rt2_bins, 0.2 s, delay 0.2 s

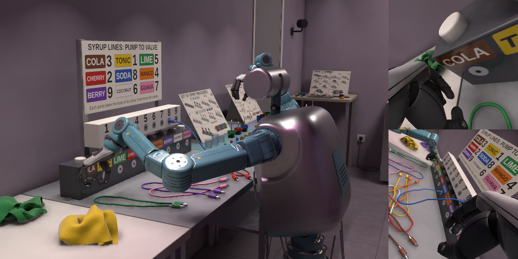R 422 -372 288, 9 17 -98, 58 79 19, 25, tips 15 27 125, 24 66 125, 6 67 125. L 621 474 55, -5 8 -100, -74 -67 -2, 8, tips 17 -30 106, 18 -64 108, 6 -43 75. Base. Camera -337 1628 520, 44 -88 -18, -89 -45 0

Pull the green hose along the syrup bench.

0 128 128 128 128 128 128 190 128 128 128 128 128 128 128 128 128 129 130 106 128 128 128 231 128 128 128 128 128 128 128 128 128 128 128 128
